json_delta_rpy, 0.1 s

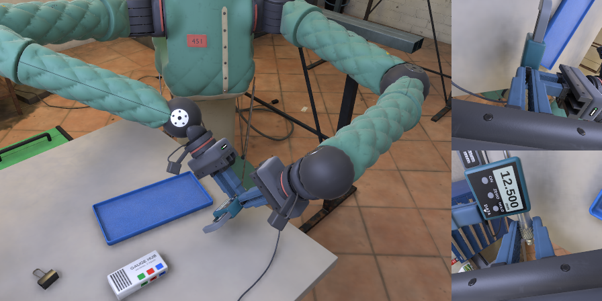R 780 -10 54, 49 53 -70, -47 -52 -72, 18. L 836 0 90, -48 -51 -71, -47 -53 71, 6. Camera 1388 -127 650, -79 12 -61, 14 99 1

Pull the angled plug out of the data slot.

{"right": {"grip": 0.00}, "left": {"position": {"x": 2.0, "y": 2.4, "z": 3.3}, "grip": 0.00}}
